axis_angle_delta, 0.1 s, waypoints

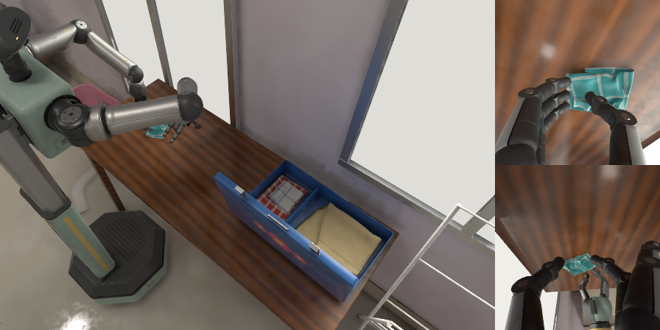R 516 -171 167, -1 30 -95, -100 0 1, 40, tips 0 -30 145, 23 98 133, 0 28 146, -23 99 132. L 469 53 63, -1 -2 -100, 93 36 -2, 22, tips 0 21 145, 23 -19 147, 0 -19 147, -23 -19 147. Base. Camera -194 -1165 1452, 46 39 -80, 64 -76 0

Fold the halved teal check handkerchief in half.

right position: 0.0 -0.3 0.2; rotation: -0.64 0.76 -0.11 0.1; gripper: 4.1; thumb: 0.0 0.0 0.0; index: 0.0 0.5 -0.5; middle: 0.0 0.0 0.0; ring: 0.0 0.4 -0.4
left position: -0.1 -0.2 -0.4; rotation: 0.06 -0.05 1.00 0.4; gripper: 2.3; thumb: 0.0 0.0 0.0; index: 0.0 0.0 -0.1; middle: 0.0 -0.1 0.0; ring: 0.0 0.0 0.0
base: 0.0 0.0 0.0
